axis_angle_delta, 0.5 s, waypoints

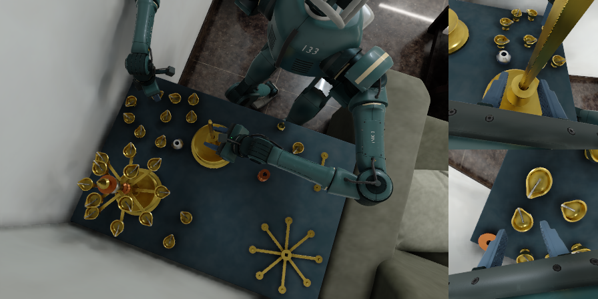R 496 -266 72, 0 -1 -100, 32 95 -1, 54. L 465 21 145, 27 -72 -64, -94 -34 -1, 49. Base. Camera 596 225 1120, -13 -15 -98, -74 68 0

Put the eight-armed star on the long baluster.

right position: 0.0 0.0 0.0
left position: -0.8 7.4 2.6; rotation: 0.02 -0.03 1.00 1.9
base: 0.0 0.0 0.0
